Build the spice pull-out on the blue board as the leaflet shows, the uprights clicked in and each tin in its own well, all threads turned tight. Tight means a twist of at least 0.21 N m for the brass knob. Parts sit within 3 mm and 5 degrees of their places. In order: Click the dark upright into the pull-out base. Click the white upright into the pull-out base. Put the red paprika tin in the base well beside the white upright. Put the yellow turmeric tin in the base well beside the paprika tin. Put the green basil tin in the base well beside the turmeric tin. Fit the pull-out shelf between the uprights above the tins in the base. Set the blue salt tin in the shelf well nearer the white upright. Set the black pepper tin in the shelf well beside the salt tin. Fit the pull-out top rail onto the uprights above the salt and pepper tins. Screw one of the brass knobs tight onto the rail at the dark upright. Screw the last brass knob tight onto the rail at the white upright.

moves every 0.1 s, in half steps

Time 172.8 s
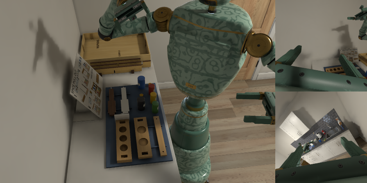C544 R496613457530508405414545477110e452669540 L579649381401507512513516598110e677681420

R506516500509488470500e504516508
R506520500512484460500e506524510
R508522502514482453500e507528514
R506522504518480443500e507530520
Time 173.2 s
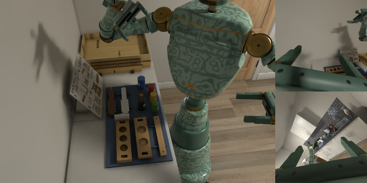C544 R498617457543505410435571473110e454674543 L579649381401507512513516598110e677681420

R500518506521478433500e509532524
R492514508523478425500e511534528
R482510507525478415500e513536533
R470508507526478407500e515536537
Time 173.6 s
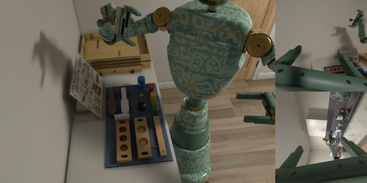C544 R496620459557491418489598482110e456681549 L579649381401507512513516598110e677681420

R454508506528480399500e519538539
R434510503530482393500e520536543
R414516501530484387500e522530547
R394528500531488379500e526530551
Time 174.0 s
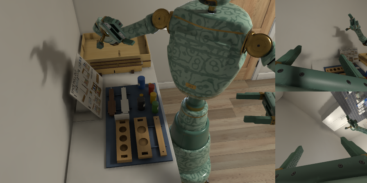C544 R482623460550464421565575507110e460689559 L579649381401507512513516598110e677681420

R378544499529490375500e526524551
R362566499529494373500e526518553
R354592502527500371500e528514553
R351618510525504369500
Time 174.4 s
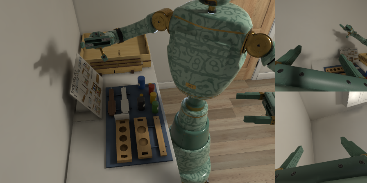C544 R452636460511452413597486520110e466693570 L579649381401507512513516598110e677681420

R357642520523508371500
R371660535521514375500
R386678550521520377500
R408684562519526383500
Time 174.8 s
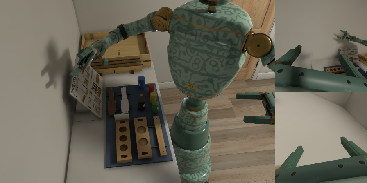C544 R423671466468479408543410506110e472692582 L579649381401507512513516598110e677681420

R431686573518530389500
R453684584516532395500e519484539
R472670591516534403500e519486533
R492654592515536413500e517486529
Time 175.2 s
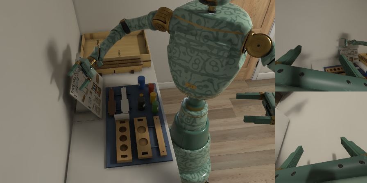C544 R412706481450520416472404494110e476688591 L579649381401507512513516598110e677681420

R508638592515536423500
R519618589513534430500
R525598581512532438500
R527580571512528448500
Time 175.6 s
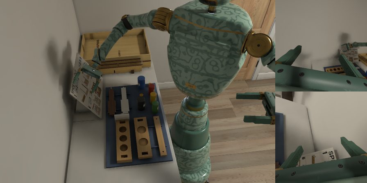C544 R414737502455560434420441502110e479685596 L579649381401507512513516598110e677681420

R526562559510524458500
R522546547507518468500e500484508
R519532535507514478500e498484506
R511518522505508486500e500492504
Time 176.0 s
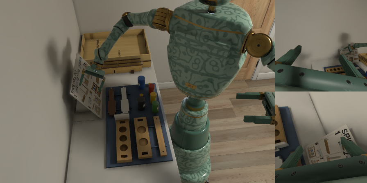C544 R419749513463574444408463512110e480682598 L579649381401507512513516598110e677681420

R506508508502504494500e500500500
R502502502
hold
hold
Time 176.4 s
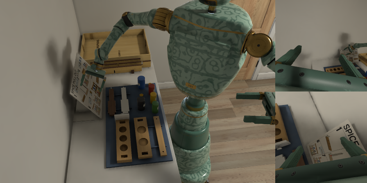C544 R420750514464575445407465513110e480682599 L579649381401507512513516598110e677681420

R502502500500498498495 L498502502
R512514506498496494500e508510502 L490514508500502500500
R523532515494494490490e520522507 L479530515502506498500
R539552524491490484500e522520509 L467550525504508498500
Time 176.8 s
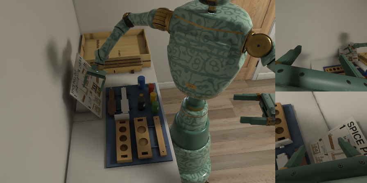C544 R423753516469576443405469511095e482684599 L576652383401507514515516598110e676683420

R551568530489484480490e526528505 L457564532504510498500
R557576534489484478500e538550501 L451572534504510498500
R559578536487484475492 L449574536502512498500
R561580534487482473500 L449578536504512498500
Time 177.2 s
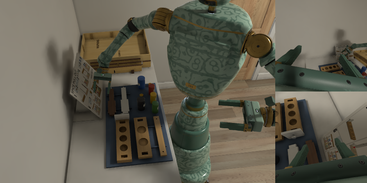C544 R434770523488574434401486502077e490694599 L566668390403508522523513596110e671691421

R557578530487482475495 L449576536504512498500
R543580524491488482500 L449576536504512496500
R529582517494492488500 L449576536504512496500
R518566509 L449576536504512496500
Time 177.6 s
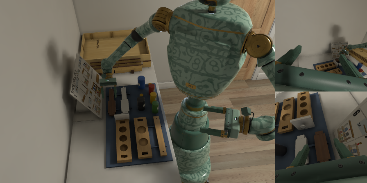C544 R443788528505569428400500492072e495707591 L554685398405509531532509594110e663700422

R508546504500498498500 L449576536504512496500
R502524502 L449576536502512496500
R500508500500500500497 L449578536504512498500
R500500502500500500497 L449576536504510498500
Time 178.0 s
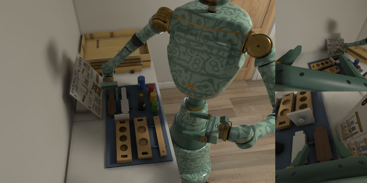C544 R444794528507569428400500491069e495711586 L543702406409509541541506591110e653707423

L449576536504510496500
L449576536502512496500
R500500500 L451576536502512496500
L453574534504510496500
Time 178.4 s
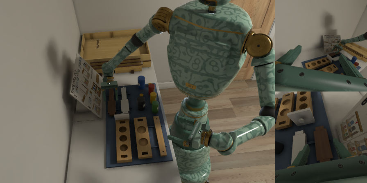C544 R444794528507569428400501491069e495711586 L531719415413510549549503587110e641713425

L455568532504508496500
L465552525502508498500
L477534517500506498500
L490516508
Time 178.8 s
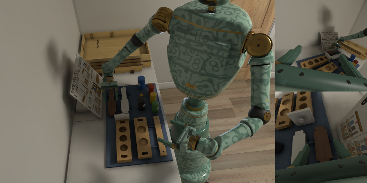C544 R444794528507569428400501491069e495711586 L523730420417510555555500584110e631715427

L498506502
hold
hold
R500516496502502500500
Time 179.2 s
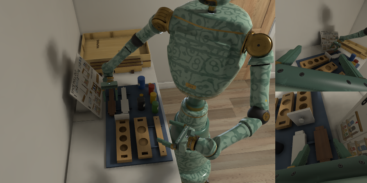C544 R444795528506569428400501492069e495711586 L523731421417511554555500584110e630715427

R502534492
R502544490
R500544490500502502500
R502538492
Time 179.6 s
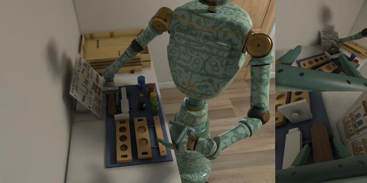C544 R445804526505569428400500493069e494716578 L523731421417511554555500584110e631715427

R502530494
R500516498
R500506500
R500500500
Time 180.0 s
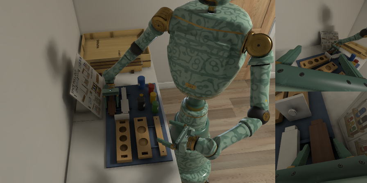C544 R445808525505569428400500493069e493718573 L523731421417511554555500584110e631715427

R500498500500500500460
R500498500500500500460
R500500500500500500460
hold
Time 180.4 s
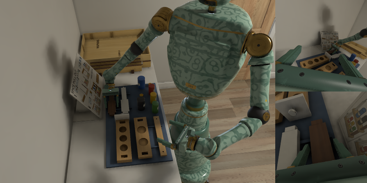C544 R445808525505569428400500493068e493718573 L523731421417511554555500584110e631715427

hold
R500498500500500500460
R500498500500500500490
R500498500500500500490
R500498500500500500490
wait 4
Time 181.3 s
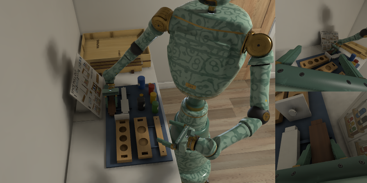C544 R445807525505569428400500493051e493718573 L523731421417511554555500584110e631715427

R500478502
R500454500500498502500
R502430494500494506500
R505414480498486512500
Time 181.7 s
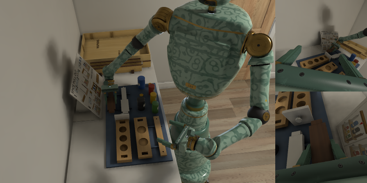C544 R445796524505570429401497490051e495714583 L523731421417511554555500584110e631715427

R512418456495472526500
R516434437494460540500
R519442427494454544500
R521444425494452546500
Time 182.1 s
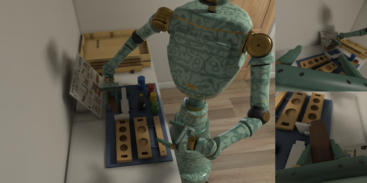C544 R448781511505569428413468462051e495708590 L523731420417511554555500584110e631715427

R521446427494452546500
R519446429496452546500
R519448429496454546500
R519450427494454546500e489508480
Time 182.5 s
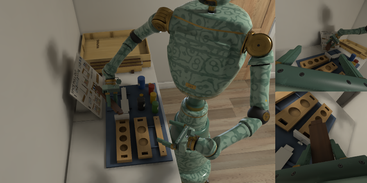C544 R452771497506570429443444440051e492707589 L523731421417511554555500584110e631715427

R519454427494454546500
R521460427494454546500
R519466427494454546500
R519472427496454546500
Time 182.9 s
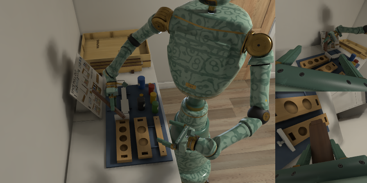C544 R457761478506569428496428431051e488710582 L523731421417511554555500584110e630715427

R519478427496452546500
R521484429494452546500
R521490429494454546500
R521496429494454546500
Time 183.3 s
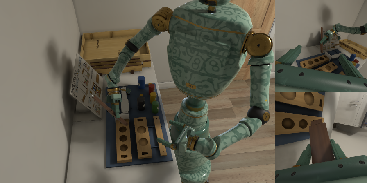C544 R462759462506569428545434440051e485713571 L523731421417511554555500584110e630715427

R519502429496454546500
R519506429496454546500e500522436
R519510429494454546500
R521512429494454546500
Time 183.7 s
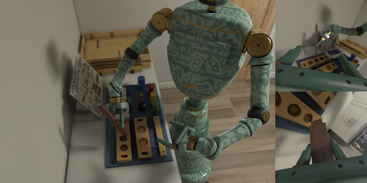C544 R466761446506569428583456465051e484718557 L523731421417511554555500584110e631715427

R519510429496454546500
R519512429496454546500
R519520433496456544500
R516532441496460540500
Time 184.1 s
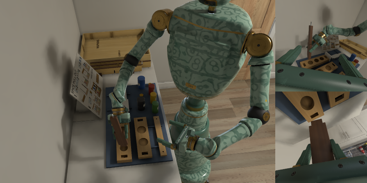C544 R470765430506569428599488497051e484719542 L523731420417511554555500584110e631715427

R512546458495472528500
R507556478497486516500
R502552494
R500542502
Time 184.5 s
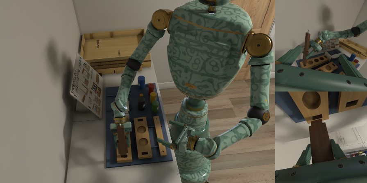C544 R471775425506569428600499508051e486720533 L523731420417511554555500584110e631715427

R500524504
R502508502500500500500
hold
hold
R502500500
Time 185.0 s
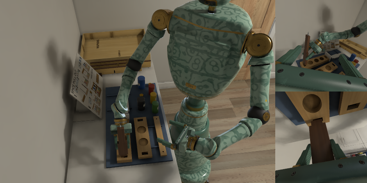C544 R471778425506569428600499507051e487720533 L523731420417511554555500584110e631715427

R502502498500500498500
R502502496
R502502498
R502508500
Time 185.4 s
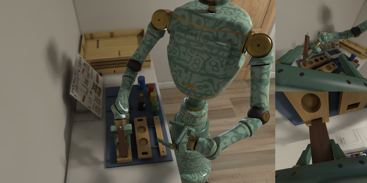C544 R472779424506569428600499508051e488720532 L523731420417511554555500584110e631715427

R502512500
R502512500
R502512502
R502512502
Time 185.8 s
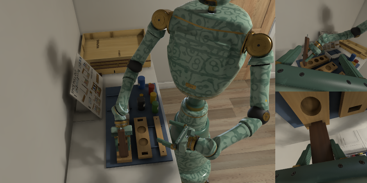C544 R472782424506569428600499507051e489721531 L523731420417511554555500584110e631715427

R500510500
R500506500
hold
hold
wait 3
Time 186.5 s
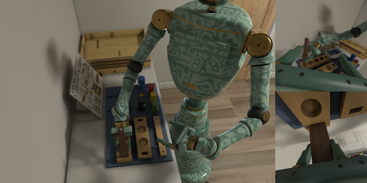C544 R472783424506569428600499507051e489721530 L523731420417511554555500584110e631715427

R502496502
hold
hold
hold
R500506502
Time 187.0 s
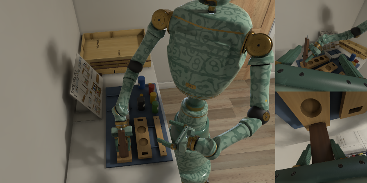C544 R472783424506569428600499507051e489721530 L523731420417511554555500584110e631715427

R502512502
R502514502
R502518502
R502522502
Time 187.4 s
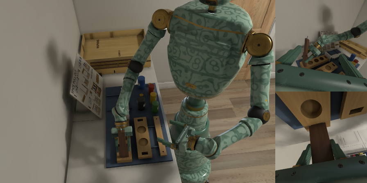C544 R472784424506568427600499507051e489721529 L523731421417511554555500584110e631715427

R504524502
R504524502502500500500
hold
hold
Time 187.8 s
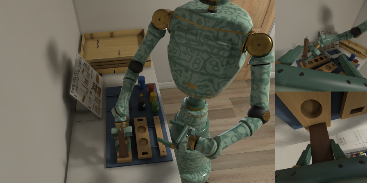C544 R472784424506568426600499507051e489721529 L523731421417511554555500584110e630715427

R504514502
R504504504
R504498502
R504492502
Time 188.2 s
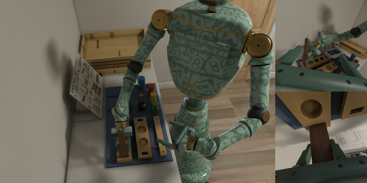C544 R472784424506568427600499507051e489721530 L523731420417511554555500584110e631715427

R502490502
hold
hold
hold
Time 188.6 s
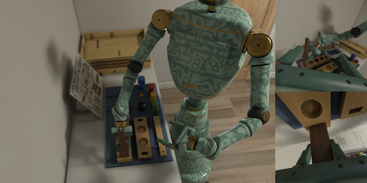C544 R472783424506568427600499507051e489721530 L523731420417511554555500584110e631715427

R502498500
R502502500502500500517
hold
hold
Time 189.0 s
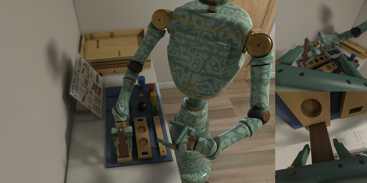C544 R472783424506569428600499507068e489721530 L523731420417511554555500584110e631715427

hold
R500502502
hold
hold
hold
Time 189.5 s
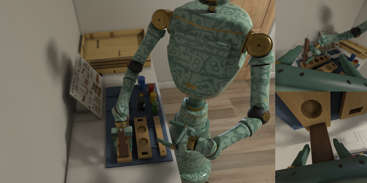C544 R472784424506569428600499507068e489721530 L523731421417511554555500584110e631715427

R499486516
R497470532
R496454552500504496500
R495448566500510490500
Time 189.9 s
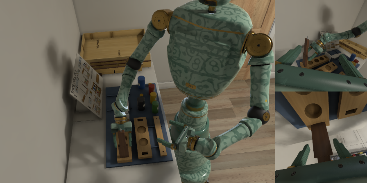C544 R471778431506569428600498506068e487721539 L523731420417511554555500584110e631715427

R495460572501524476500
R497478572503536462500
R497488570504542456500
R497490568504546454500e516498565
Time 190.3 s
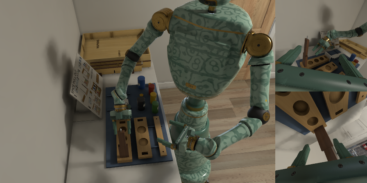C544 R470772447506569428595473482068e486719556 L523731420417511554555500584110e631715427

R497492568504546454500e520498561
R497494568504546454500
R497494568504546454500
R497494566504544454500
